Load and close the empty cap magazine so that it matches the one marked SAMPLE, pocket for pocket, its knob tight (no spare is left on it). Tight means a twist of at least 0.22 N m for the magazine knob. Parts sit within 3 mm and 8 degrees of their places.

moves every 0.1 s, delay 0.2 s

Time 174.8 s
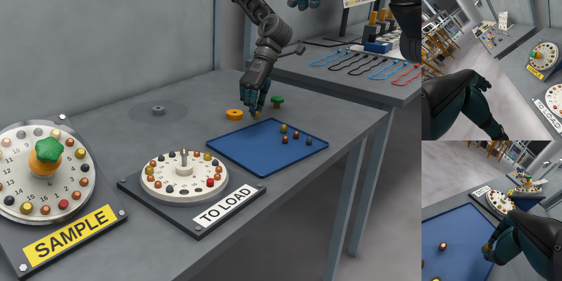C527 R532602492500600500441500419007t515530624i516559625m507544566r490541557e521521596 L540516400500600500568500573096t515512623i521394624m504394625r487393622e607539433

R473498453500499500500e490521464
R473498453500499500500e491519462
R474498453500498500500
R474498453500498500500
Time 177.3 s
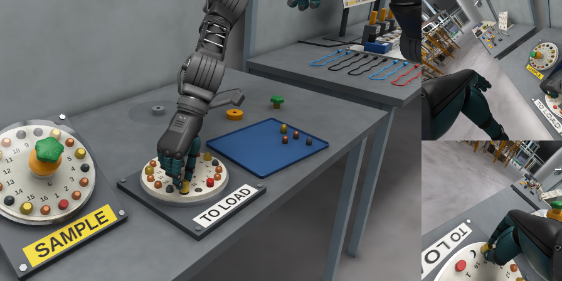C527 R488608415500600500449500414007t515530624i516560625m507544563r490542556e511537524 L540516400500600500568500573096t515512623i521394624m504394625r487393622e607539433

R500507500
R500505500
hold
hold
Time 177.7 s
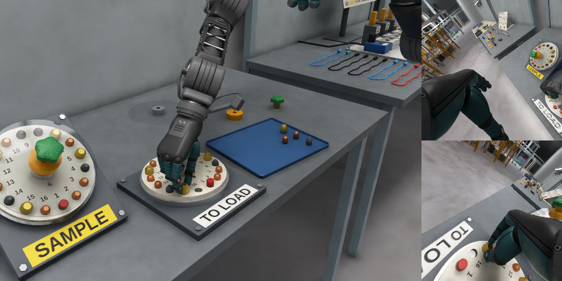C527 R488610415500600500449500414007t515530624i516560625m507544563r490542556e512538523 L540516400500600500568500573096t515512623i521394624m504394625r487393622e607539433

hold
Rt500506499i501494499
Rt501500500i500499500
Rt500498500i500502500
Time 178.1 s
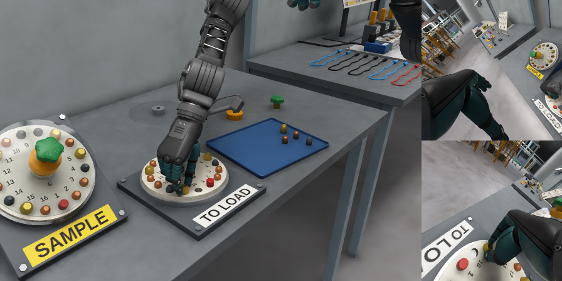C527 R488611415500600500449500414007t515530624i516560625m507544563r490542556e512538523 L540516400500600500568500573096t515512623i521394624m504394625r487393622e607539433

Rt500496500i499504500
Rt500495499i500508499m500500502r500499502
Rt500496500m500499505r500499505
Rt500499500i500504500m500499504r500499505
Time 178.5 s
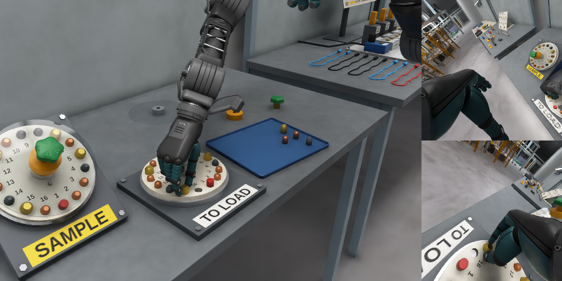C527 R488611415500600500449500414012t515527624i515563626m507544563r490542556e512538523 L540516400500600500568500573096t515512623i521394624m504394625r487393622e607539433

Rm500499507r500499506
R501494502m499500506r500499505
R504483504t500501500m500500502
R511479513500499500500m500500502r500500502
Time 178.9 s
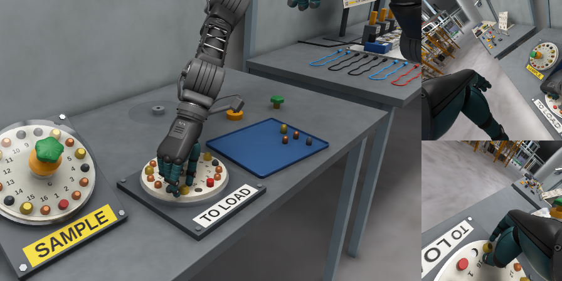C527 R488611415500600500449500414016t515524624i515569626m507543570r490541563e512538523 L540516400500600500568500573096t515512623i521394624m504394625r487393622e607539433

R523484525500498500500m500501502
R533493536500497500500e499505541
R537498540500497499500
R536499540500497499500
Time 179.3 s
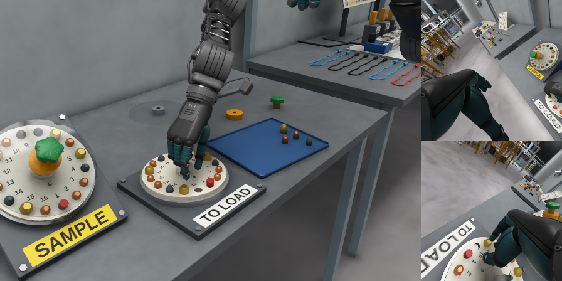C527 R495603423500600500450500413016t515525624i515569626m506543574r490540566e511539532 L539516400500600500568500573096t515512623i521394624m504394625r487393622e607539433

R537499540501497500500
R538500540501497500500
R537500540500497500500
R537500540500497500500e506494537
